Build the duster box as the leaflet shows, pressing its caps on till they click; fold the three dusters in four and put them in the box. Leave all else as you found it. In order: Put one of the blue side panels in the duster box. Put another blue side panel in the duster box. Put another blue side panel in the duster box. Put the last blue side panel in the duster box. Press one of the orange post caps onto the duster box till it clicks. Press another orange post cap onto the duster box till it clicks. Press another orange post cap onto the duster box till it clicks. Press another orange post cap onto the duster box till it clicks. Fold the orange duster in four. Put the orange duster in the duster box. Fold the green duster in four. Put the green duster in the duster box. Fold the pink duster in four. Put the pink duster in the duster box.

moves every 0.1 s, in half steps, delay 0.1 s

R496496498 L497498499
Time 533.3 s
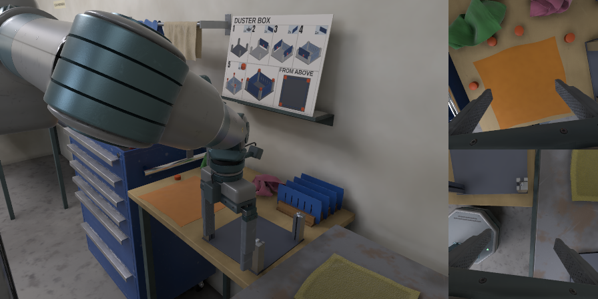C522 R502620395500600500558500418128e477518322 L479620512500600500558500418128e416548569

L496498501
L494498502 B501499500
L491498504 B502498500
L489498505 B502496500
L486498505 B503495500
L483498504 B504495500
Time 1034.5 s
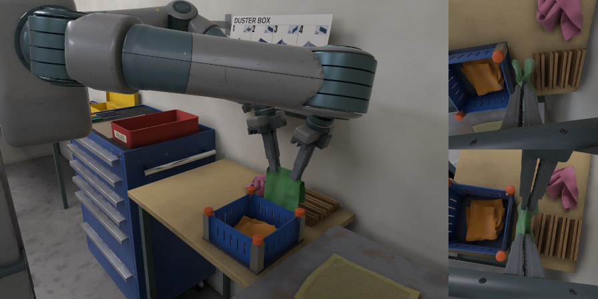C522 R553611465480596521572500570003e541525372 L540611477520596479571500570004e463502530

R497500499500498500500 L497500499
hold
R497498499
L496498501
hold
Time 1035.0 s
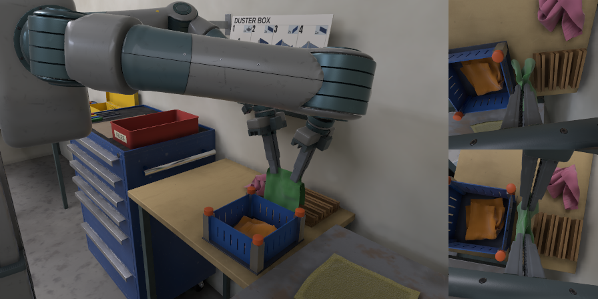C522 R553611465479596521571500570003e541526372 L541612477521596479571500571004e463503529

hold
hold
hold
hold
hold
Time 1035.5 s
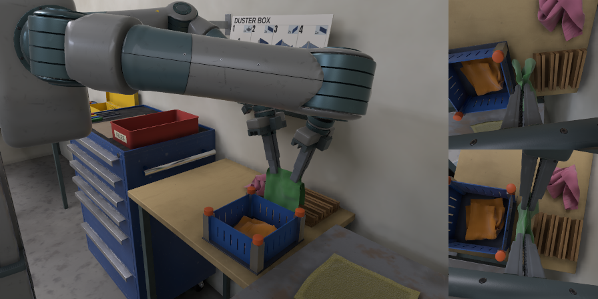C522 R553611465479596521571500570003e541526372 L540612477521596479571500571004e463503529

hold
hold
hold
hold
hold
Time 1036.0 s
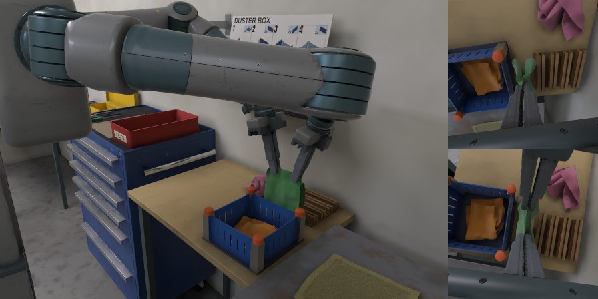C522 R553611465479596521571500570003e541526372 L540612477521596479571500571004e463503529

hold
hold
hold
hold
hold
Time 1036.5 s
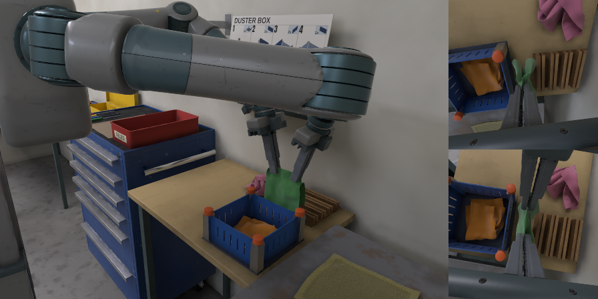C522 R553611465479596521571500570003e541526372 L540612477521596479571500571004e463503529

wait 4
R494500499 L494498499
R492500496 L492500496
R488504489 L486504490
R483506485 L481508484
R476510480 L476512480e502514499
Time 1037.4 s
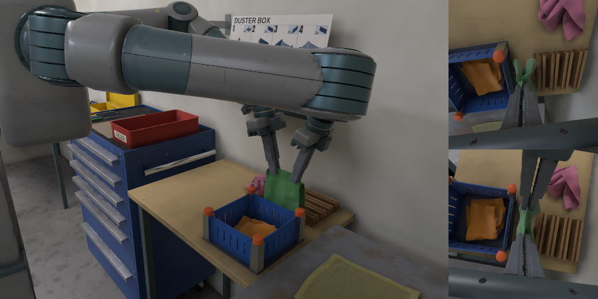C522 R552612464479596521571500570003e541526371 L540612476521596479571500571004e463503529

R474512476 L474512476e501522504
R474516476 L474514476e501524504
R474516476 L474516476
R474518476 L474518476
R473518475 L473520475e502516496
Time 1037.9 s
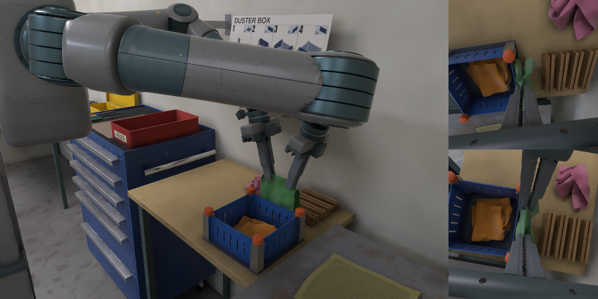C522 R548615459479596521571500570003e540527366 L535615472521596479571500571004e464505529

R473520475 L474518476e501526502
R474520476 L473520478e501526502
R474520476 L473520478e503526498
R475520478 L473520478e503528498
R474520476502500499500 L474520476502500499500e499530503
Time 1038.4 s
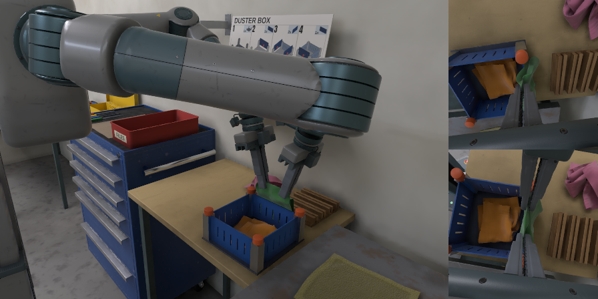C522 R543620454479596521571500570003e538529361 L531620467521596479571500571004e464507529

R475520478 L475520478e502528499
R475520478 L475522478503500498500e502534499
R476522480502500496500 L475522478e501538502
R476524480 L476524480502500496500e502534499
R475524481502500496500e493506483 L475524481502500496500e505528497
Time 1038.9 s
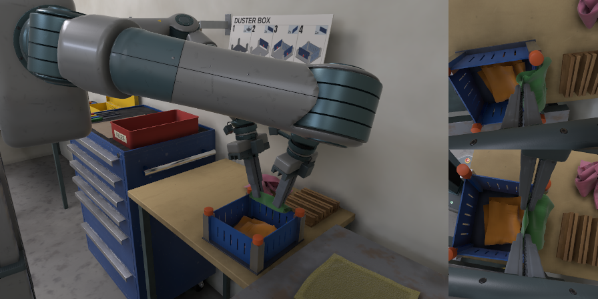C522 R538625450480596522571499570003e537531356 L526625462522596481571498570004e464513528

R475522481503498498500 L476522480502500496500e501530497
R475522478505498497500 L476522480502500496500e498538501
R476522480 L475522478503500498500e499538498
R475522478504500495500 L476522480505500497500
R476522480 L476522480504500495500
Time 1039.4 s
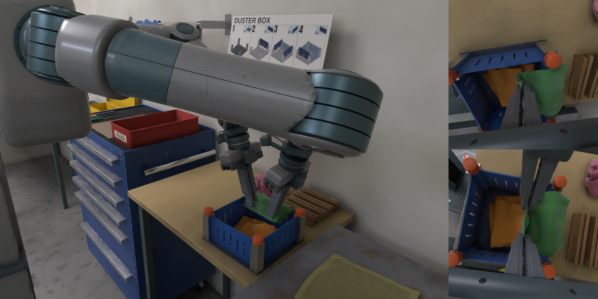C522 R534630445482595524571495571003e535532351 L522630458524595482571496570004e464519528

R475520478504500495500 L475522478504500495500e500536493
R476520480504500495500 L475520478504500495500e498544497
R474520479504500495500 L474520479504500495500e498548494
R475520478504500495500 L475520481504500495500
R475520478505500497500 L475520478504500495500
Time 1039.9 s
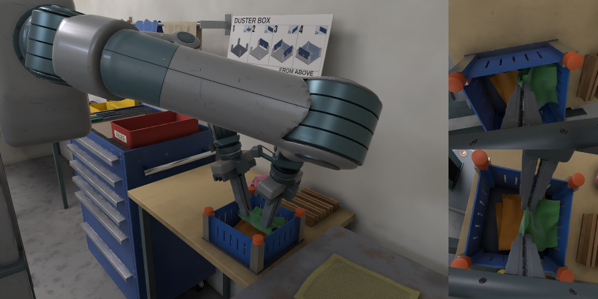C522 R529635441486595526571491570003e532534346 L517635453527595485571491570004e465526527

R475520478505500497500 L475520478504500495500
R475520478504500495500 L474520476505500497500e500538486
R476520480505500494500 L475520478507500495500e494550492
R476520480 L476520480505500494500
R478518481504500495500 L478518481
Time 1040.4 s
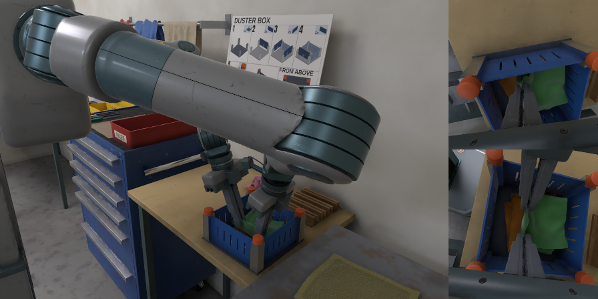C522 R525639436489595530570487570003e530536341 L513640448530595488571487570004e464533525

R479516483504500495500 L479516483504500495500
R481512486 L485512489
R487506492503500498500 L487508492
R492502496
R496500498
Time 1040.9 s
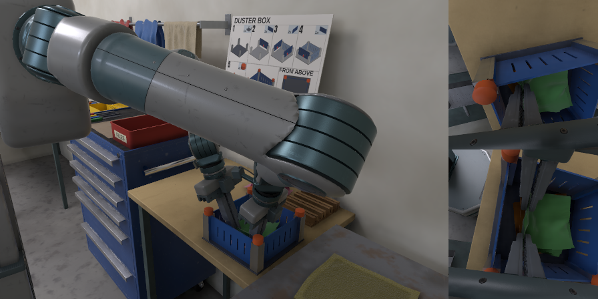C522 R521643433491594532570483569003e527538337 L509643445532594491570483569004e464539522

hold
hold
L497498499
hold
R497498502
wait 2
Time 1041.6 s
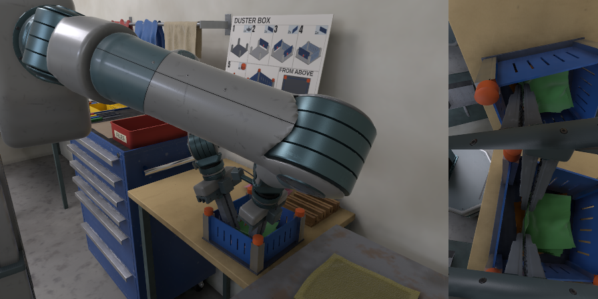C522 R521643433491594533570483569003e527538337 L509643445532594491570483569004e464539522

hold
hold
R497496499500500500510 L497498499500500500505
R497496499500500500506
R497498499498500501507 L497498499500500500509
L497498502498500501500
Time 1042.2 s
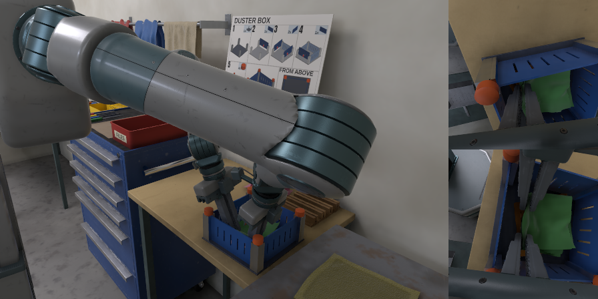C522 R521643433491594533570483569010e527538337 L509643445532594491570483569016e464539522

R497498502498500501505 L497498502498500501505
R498498501498500501500
R498496501498500501500 L497496499498500501500
R497498499497500502500 L497496499497500502500
R494496499497500502500
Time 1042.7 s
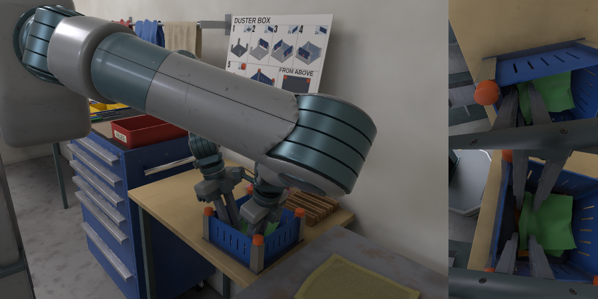C522 R521643433490594531570484569021e527538337 L509643445531594490570484569021e464539523

R494496499495500503500 L497498499495500503500
R494496499495500503500 L494496499496500505500
R493494497495500506500 L492494496493500507500
R489490495491500508500 L491490494491500508500
R490484492490500510500 L490486492490500510500
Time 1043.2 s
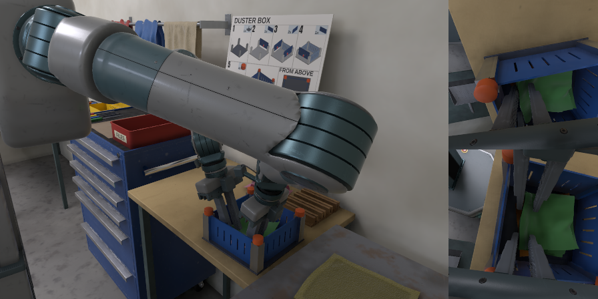C522 R521643432487595528571489570021e528537339 L508643444528595486571489570021e464539524

R488482493490500510500 L487482492490500510500
R490478492491500508500 L487476492491500508500
R490472492493500507500 L488472493493500507500
R494464495 L492466496
R497458495497500502500e503476498 L493458500497500502500
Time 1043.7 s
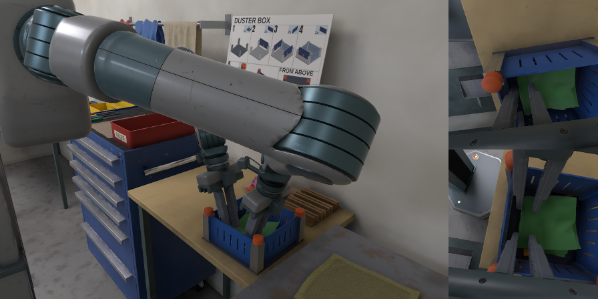C522 R519638431481596522571498570021e529536340 L507639443522596480571498570021e463537526

R498450497 L495450503
R501444497498498501500 L495442506498500501500e504454509
R502438499 L495440506e502452513
R504436499 L496436508
R503440501 L495440511
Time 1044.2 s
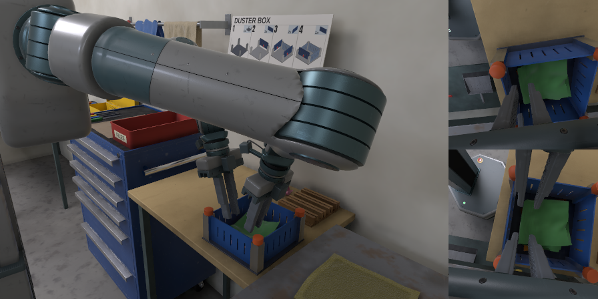C522 R520628430480596521571500571021e529530338 L506628444521595479571500570021e463529529

R502446503498500501503 L496446519500500500503
R504452509497500499500 L498452533
R505458514496502498503 L499460544499500498500
R502466518495502496500 L501468558
R502470521497500495500 L501472565
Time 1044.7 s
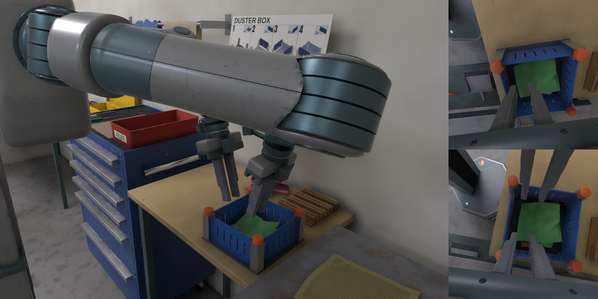C522 R521618431480596520571500570025e530526337 L506618449521595479571500570024e461521535

R502472521495500493500 L500476568497500499500
R505472521495500493500e511496517 L500476568496500498503e465478555
R505472521494500495503e517484532 L501476569
R502474521495500496504e516484530 L501476572498500497500
R502474521495500496500 L501476569
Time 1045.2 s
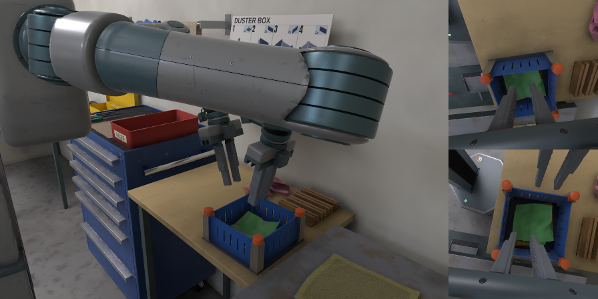C522 R522612436484597516571500570029e532524342 L507613464523595477571500570027e454516546

R503474522494500495500 L501476569499502498500
R502476521 L500478563499502498500
R502478518497500495500 L500480556499500498503
R502482513498500497500 L501486543499500498500
L499488530
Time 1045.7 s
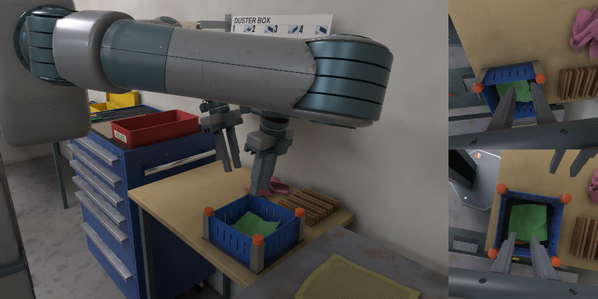C522 R523607440487598513571500570029e535522348 L508609477524594476571500570030e447513556

R498492504
L497496507
R498496501
hold
hold
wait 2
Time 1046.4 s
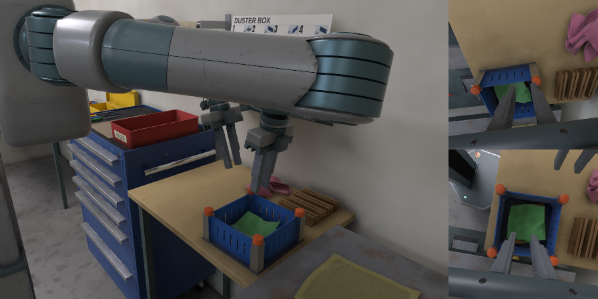C522 R524606440488598513571500570029e535521349 L508608480524594476571500570030e444512559

hold
hold
L497498502
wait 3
L497498507501502502500
L499502513504506502500
L503506525508514504500
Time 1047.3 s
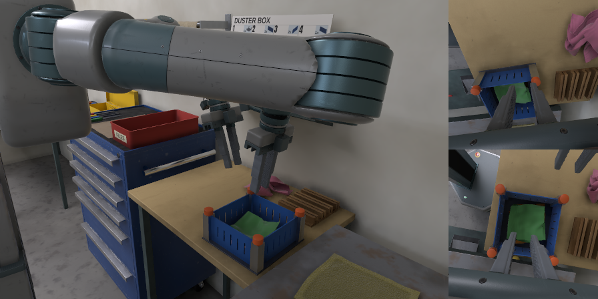C522 R524606440488598513571500570029e535521349 L508608481523594476572500570030e444512559

L508512536512520507497
L513516551516526509500
L515518560518532512500
L515518565518534512500
L514520566519534514500
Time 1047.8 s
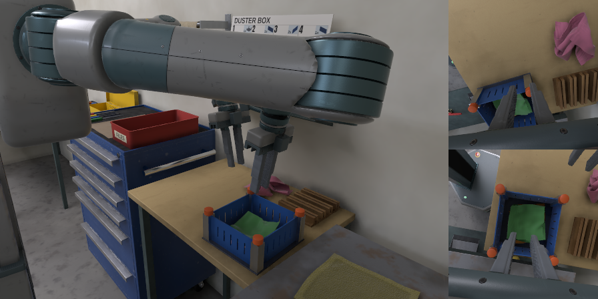C522 R524606440488598513571500570029e535521349 L511611490514597482583499556027e445512558

L514522566521534513500
L515524565521536510500
L517530564523536509497
L519534560523536506500
L518542558525534505500
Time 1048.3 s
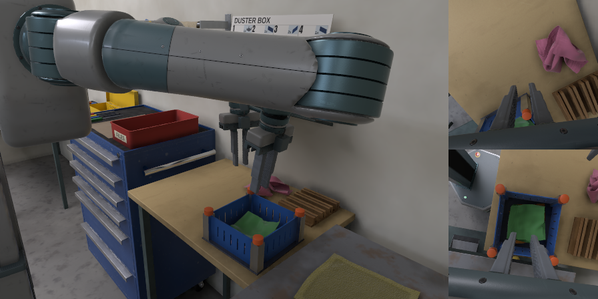C522 R524606440488598513571500570029e535521349 L515617503503600494594499533024e449514553

L520546557524534503500
L521548556524534503500e526524463
L523548555526534502500e526524460
L523546555524534500500e524526464
L521546551523534501500
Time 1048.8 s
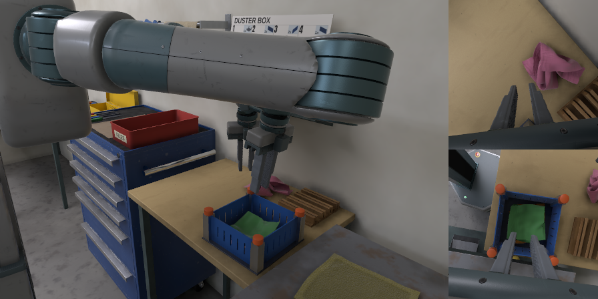C522 R524606440488598513571500570029e535521349 L520627515500599511600499508024e454518547

L518544548520530501500
L514540539517524500500
R496498501 L509534530513516501500
L504530519507510500500
L501528512
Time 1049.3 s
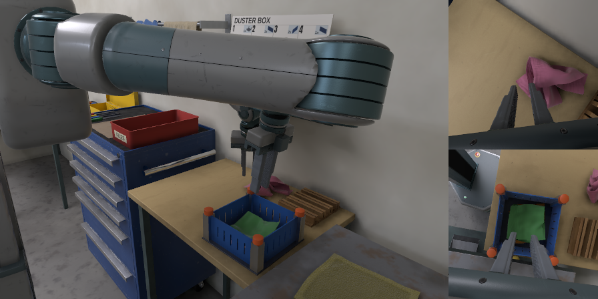C522 R524606440488598513571500570029e535522349 L523636524502597523599500490024e457524541

L500526510
L498524508
L497524507
L497524507
L497524507
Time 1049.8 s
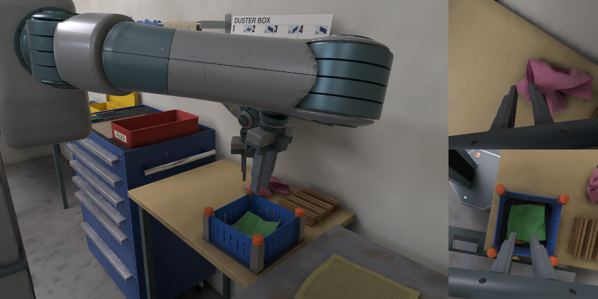C522 R524606440488598513571500570029e535522349 L524642525503597524599500488024e458528540

L497524507
L497520507
L498514504
L498508504
L497504502
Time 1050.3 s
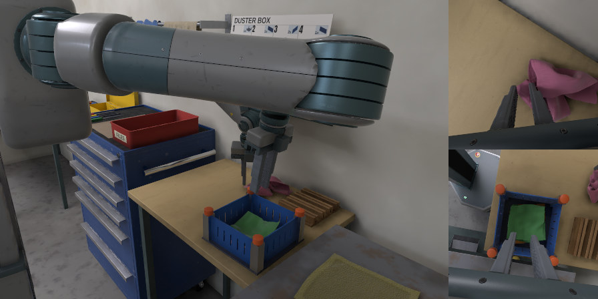C522 R524606440488598513571500570029e535522349 L524646526503597524599500488024e458532539

hold
hold
hold
L497498499500500500488
hold
hold
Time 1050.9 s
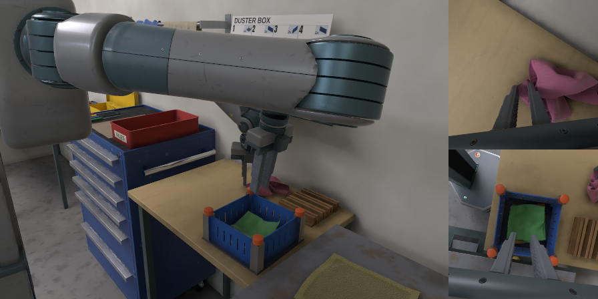C522 R524606440488598513571500570029e535522349 L524647527503597524599500488012e457533539

hold
L496498501500500500488
hold
hold
hold
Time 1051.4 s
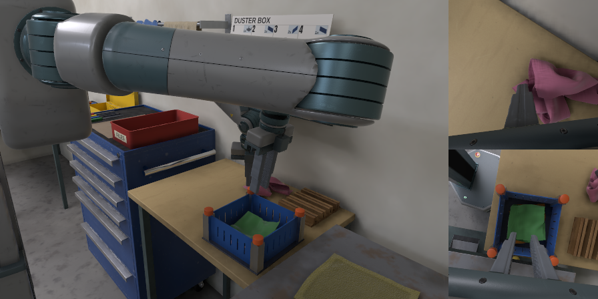C522 R524606440488598513571500570029e535522349 L524647527503597524599500488000e458533539

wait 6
L498498501500500500510
hold
L497498499
hold
L497498499500500500507
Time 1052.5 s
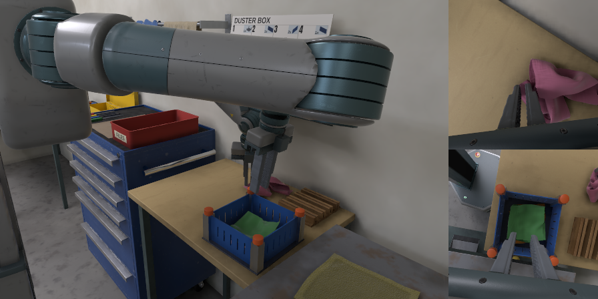C522 R524606440488598513571500570029e535522349 L524647527502597524599500488010e458533539

hold
hold
hold
L496498501501500497506
hold
L496500501
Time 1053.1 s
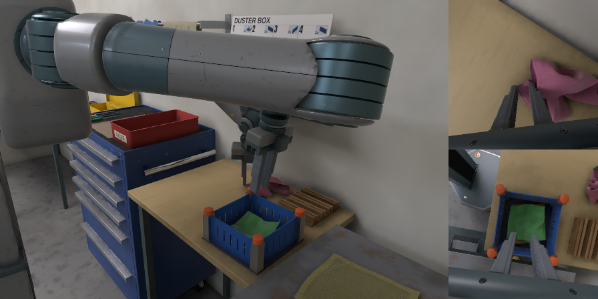C522 R524606440488598513571500570029e535522349 L524647527503597524599500488023e458533539

L497502499500500500500
L497506499
L497508499
L496508501
L496508501
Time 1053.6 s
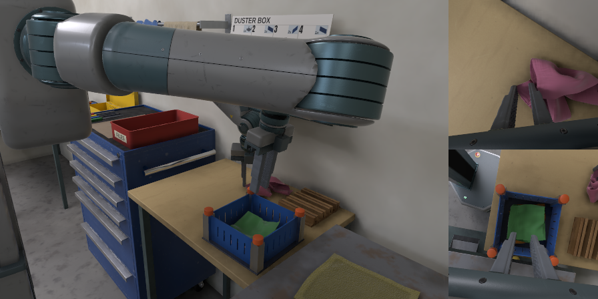C522 R524606440488598513571500570029e535522349 L524648527503597524599500489023e458534539

L496508501
hold
L496506501
hold
hold
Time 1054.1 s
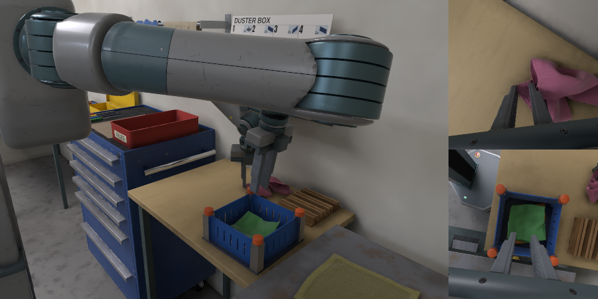C522 R524606440488598513571500570029e535522349 L524649527504597524599499489023e457534539

L496506501500500500492
hold
hold
L493506500499500503503
L493506500499500503495
L496506501499500503491
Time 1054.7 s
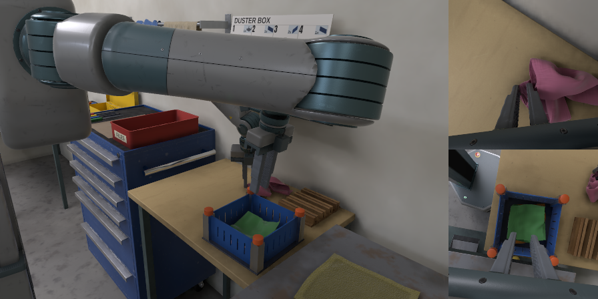C522 R524606440488598513571500570029e535522349 L524649527504597524599499489018e457534539

hold
L493506500501500502504
L493506500500500500495
L494506499500500500495
hold
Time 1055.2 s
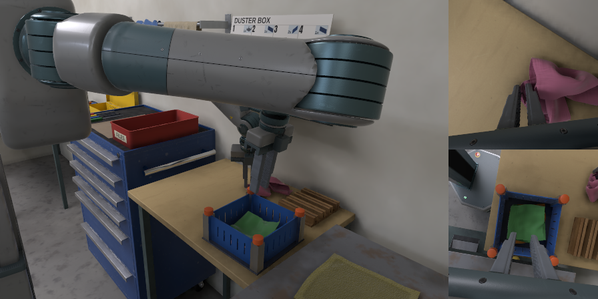C522 R524606440488598513571500570029e535522349 L524649526503597524599499489002e458534539

L496506501
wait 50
L496504501
R498496501 L494500502
R498494504501500502500 L493490500498500501500
R498490504502500503500 L491480501498498501500
R496488505505500504500 L490470500
R496488505506502505500 L490462500497498499500
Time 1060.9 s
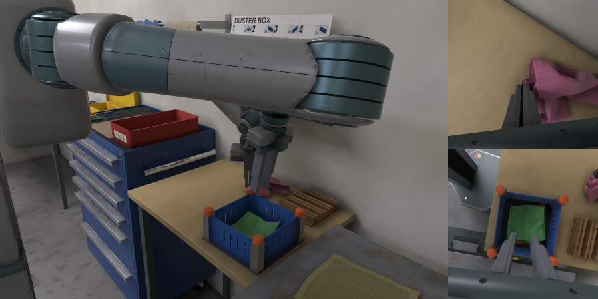C522 R524606441487598513571500570029e535521349 L524648526503597523599500489002e457533540

R496488505506502505500 L491458497497498499500
R496488505507500507500 L492456498496496501500
R497486509507500507500 L487456499
R495486511507500507500 L484452501496494501500
R491486518510500508500 L476446500496494501500
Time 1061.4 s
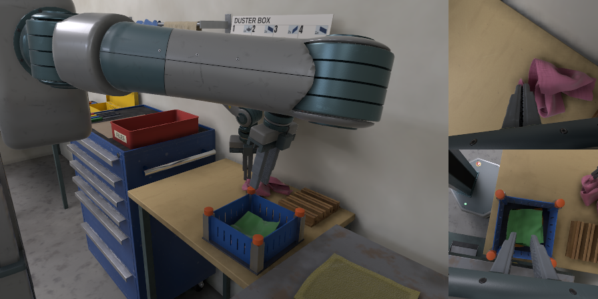C522 R524604442482597518572500570029e534521346 L522640526502598521600500491002e456527543

R486484522511500509500 L466440499494492502500e483452528
R483484528513500513500 L458432499493490500500
R481484532515502514500 L454428500493488500500
R479486534515502514500 L453426498491488501500
R478484535515502514500 L451426499491488501500
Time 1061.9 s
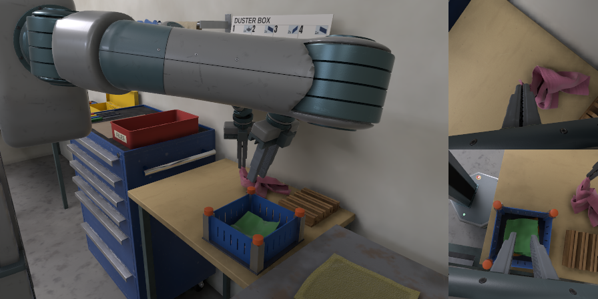C522 R522601447475593526572500570029e534522346 L516627526501598518600499497002e451516551

R478482535515500514500 L451426499491488501500
R479482536515500514500 L450426501491488501500
R479484536515500514500 L450424498491488501500
R479482536516502513500 L448426499491486501500
R477484537515502511500 L450426498492486498500e458448531
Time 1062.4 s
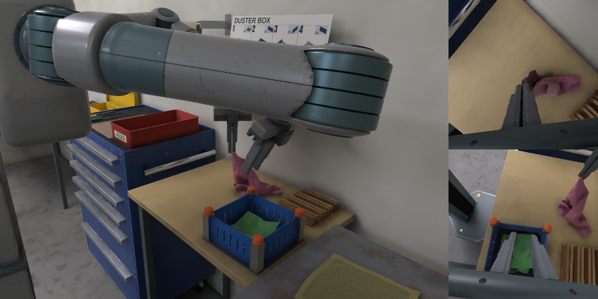C522 R518598454466587535572500569029e534524347 L506612526500599512600500506002e443505560

R477486540513502513503e506510515 L448426499492486498500
R473488545513502513500e507512522 L447426497490488500500
R469490550513500513500e509512528 L446428498490486500500
R467494554512500511500 L444430500490486500500
R465496555512500511500 L444430500490484500500
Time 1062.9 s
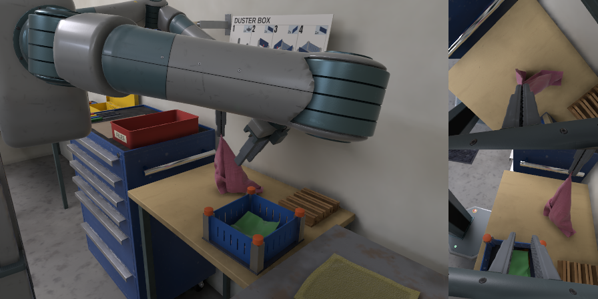C522 R513595463458579544573500569032e535526349 L496597525500600505599499515002e433494567

R465496558512502511500 L446430498489486498500
R465496558512502511500 L446430498489486498500
R465496558512502511500 L444430497491486497500
R465496558512502511503 L444430497491484497500
R465496558512500511500e508526543 L443430498489484498500
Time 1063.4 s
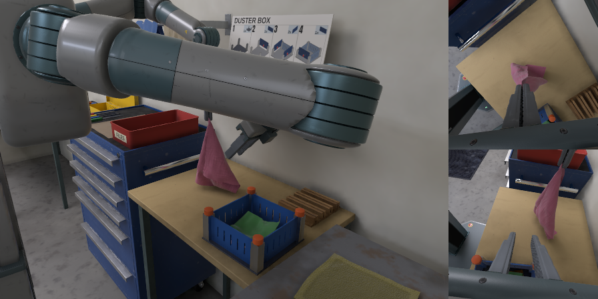C522 R506595475452572551573500568032e537531356 L485582525502600498597499526002e419485574

R465496558512500511500e508524543 L444430500490484500500
R465496558511500509500 L446430498490486500500
R464496556511502509500 L446432498492486498500
R467496551511502509500 L450436498491486497500e435474515
R470496545511502509500 L454442497492488498500
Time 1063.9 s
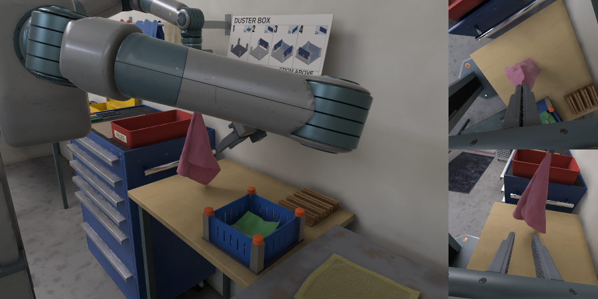C522 R500594487447563557573500568035e538536365 L474568525504600492593499537002e404479579

R478496535 L464456498493490500500
R484496523506500505500 L476470497
R492496513 L486484497497496499500
R496498505
hold
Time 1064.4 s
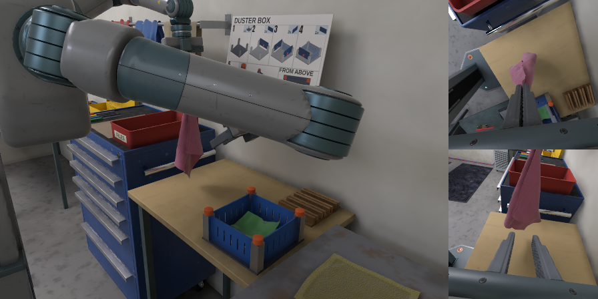C522 R495594494444558560574500568035e538541369 L468559525506599488590500543002e395476581

hold
hold
L497498499
hold
R498500497
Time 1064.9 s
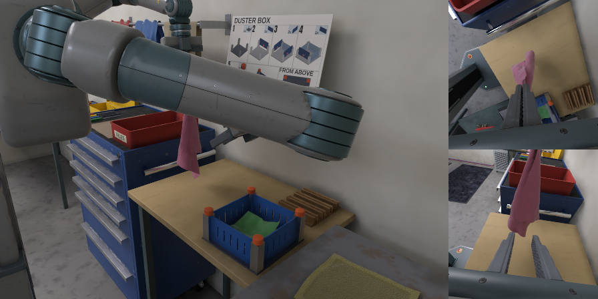C522 R495594494444557560574500568035e538541370 L467559525506599487590500543002e395476581

hold
hold
R497498499
hold
hold
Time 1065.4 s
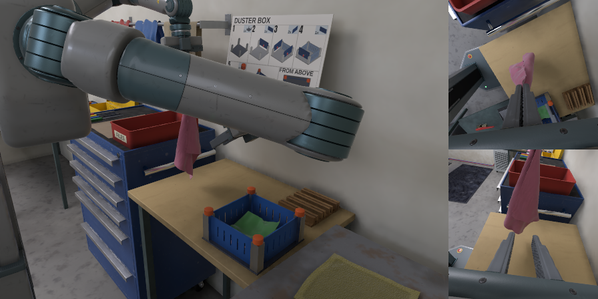C522 R495594494444557560574500568035e538541369 L467559525506599487590500543002e395476581

hold
hold
hold
hold
hold
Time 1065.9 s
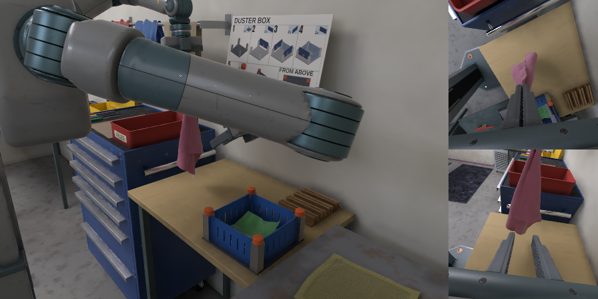C522 R495594494444557560574500568035e538541369 L467559525506599487590500543002e395476581

hold
hold
hold
hold
L494498499500496500500
